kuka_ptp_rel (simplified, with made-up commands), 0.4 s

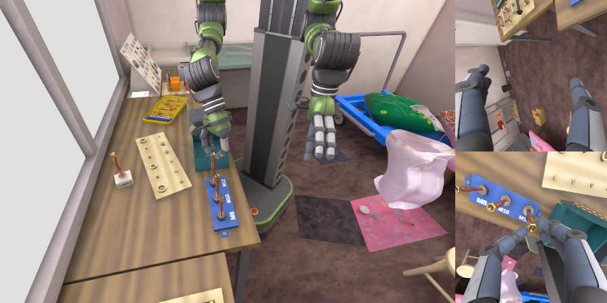R joints -39 14 71 26 -59 127, 459 124 162, 3 -8 -100, -12 -99 8, 15, tips 0 -14 146, 12 17 147, -12 21 147. L joints 29 -23 122 0 -94 1, 379 389 258, 62 35 -70, -61 -35 -71, 126, tips 0 75 145, 12 -74 147, -12 -74 147. Torso joints 829. Base. Camera 817 478 601, -58 -49 -65, -65 76 1

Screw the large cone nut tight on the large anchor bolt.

R: PTP_REL {A1 2.13, A2 7.59, A3 -11.10, A4 3.23, A5 -25.95, A6 -44.88}
R: GRIP(19.0)
R: SET_thumb({thumb_x 0.0, thumb_y -1.2, thumb_z 0.0})
R: SET_index({index_x 0.0, index_y 0.3, index_z 0.0})
R: SET_middle({middle_x 0.0, middle_y -3.4, middle_z 0.0})
